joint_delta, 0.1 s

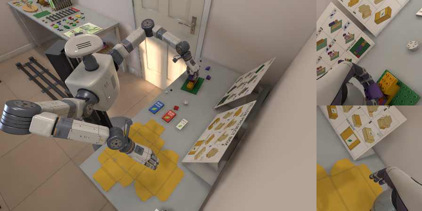R joints 0 137 -13 124 102 -24 38, 462 -376 130, 0 0 -100, 100 0 0, 96, tips 15 -12 123, 21 106 124, 4 106 125, -13 107 122, -28 104 102. L joints 120 57 -122 95 98 -46 2, 618 298 104, 6 10 -99, -85 53 0, 25, tips 15 -25 124, 23 -66 125, 6 -66 125, -10 -43 56, -22 -42 51. Torso joints 500. Base. Camera 614 -660 930, -16 61 -78, 97 24 -2

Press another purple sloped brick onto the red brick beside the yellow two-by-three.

R500500501500500500500500 L515484476501417488664486t504467487i499516494m500516493r500501500l500500500 B500500500
